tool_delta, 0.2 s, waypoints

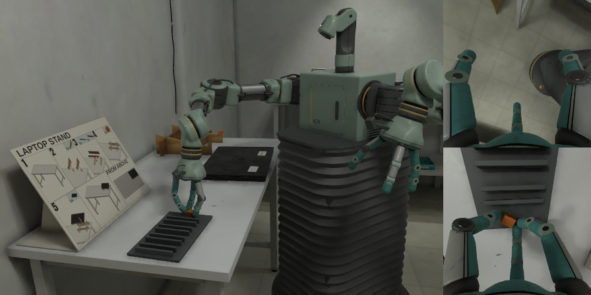R -122 462 1028, -13 98 -12, -66 1 75, 21, tips 0 -39 147, 8 4 147, -7 4 147. L 364 325 837, -34 94 -3, -62 -20 76, 142, tips 0 82 147, 70 -41 147, -71 -41 146. Base. Camera 1245, -1 27 96, 100 5 0

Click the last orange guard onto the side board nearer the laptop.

R499499506500500500499t500500500i500500500m501500500 L500500500500500500500t500500500i500500500m500500500 B500500500
